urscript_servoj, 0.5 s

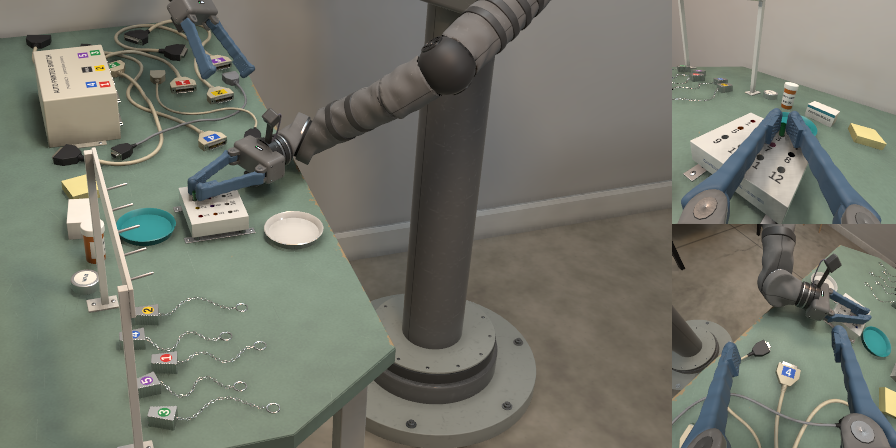R joints 26 72 -34 113 134 -68 110, 453 -241 147, 14 77 -62, 92 13 38, 124. L joints 70 -2 -124 68 7 -90 -23, 699 -86 63, 99 -14 -2, -14 -99 4, 7. Camera 1866 1102 1128, -66 -50 -57, -62 79 3
servoj([0.4586, 1.2609, -0.6005, 1.9762, 2.3361, -1.1845, 1.9202]) # right
rq_move(0) # right
servoj([1.2184, -0.0420, -2.1676, 1.1895, 0.1206, -1.5651, -0.3966]) # left
rq_move(241) # left

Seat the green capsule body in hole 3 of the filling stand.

servoj([1.2101, -0.0429, -2.1657, 1.1797, 0.1101, -1.5591, -0.3975]) # left
rq_move(239) # left
